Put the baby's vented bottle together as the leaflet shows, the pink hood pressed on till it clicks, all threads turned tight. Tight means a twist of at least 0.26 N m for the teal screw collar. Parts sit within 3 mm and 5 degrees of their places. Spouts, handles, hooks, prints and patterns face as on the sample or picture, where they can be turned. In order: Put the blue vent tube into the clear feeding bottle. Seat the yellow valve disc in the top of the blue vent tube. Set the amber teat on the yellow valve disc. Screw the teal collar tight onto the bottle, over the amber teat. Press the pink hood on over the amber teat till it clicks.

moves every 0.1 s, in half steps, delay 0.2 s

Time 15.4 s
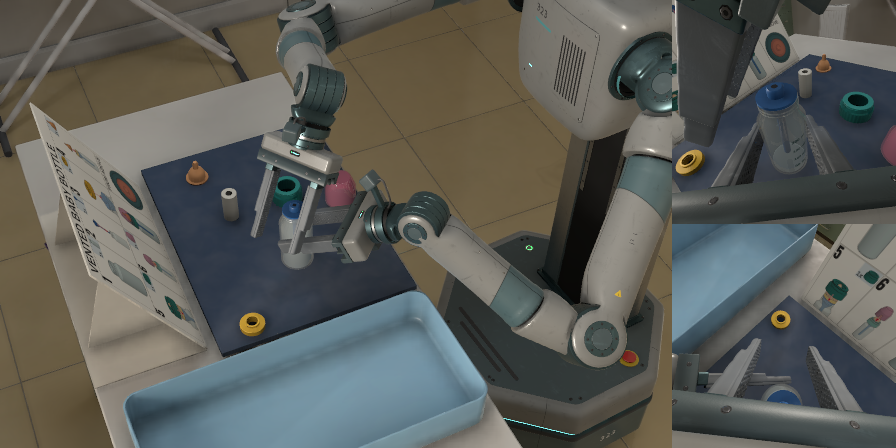C547 R469821529472582451413500550064e486792643 L475831551418547533537500593056e600840501

R463558415499482501500
R470552433499486501500
R478544451499488501500
R488528472
R494514489
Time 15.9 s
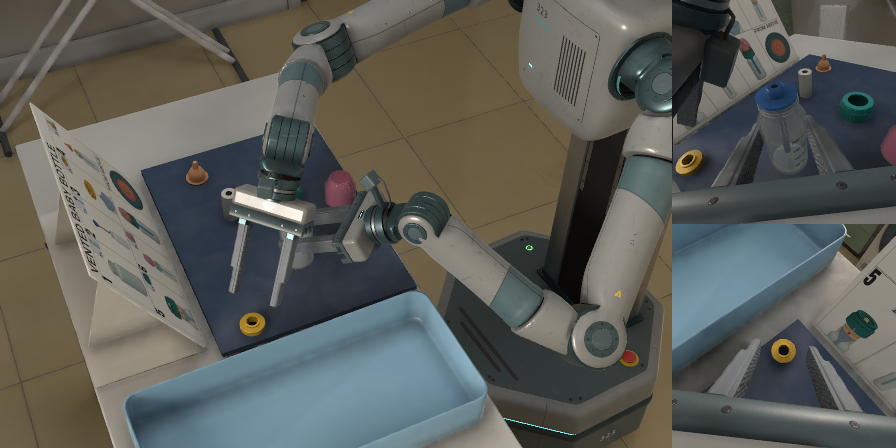C547 R461833513478583448408500539064e494794630 L476831551418547533537500593056e600840501

hold
hold
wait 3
R500502503
R500510503
R499528501
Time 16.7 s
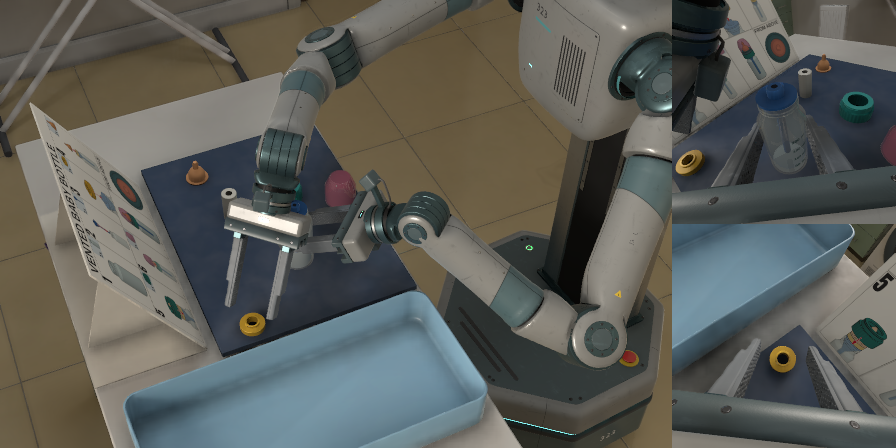C547 R461835511479582447407500537064e495795628 L476831551418547533537500593056e600840501

R499544501
R499546501
R499538501
R499522501
R500512503
